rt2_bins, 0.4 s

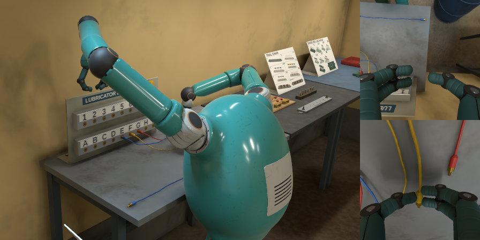R 405 -183 46, 0 25 -97, -100 -1 0, 6, tips 0 -13 129, 12 9 130, -12 10 131. L 439 268 386, -13 1 -99, 1 100 1, 24, tips 0 22 129, 12 -20 130, -12 -20 130. Base. Camera -756 1201 861, 60 -72 -36, -75 -65 5

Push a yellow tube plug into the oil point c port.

0 99 196 149 127 129 62 255 128 131 126 128 126 127 128 126 127 128 128 128 128 128 128 207 128 128 128 128 128 128 128 128 128 128 128 128
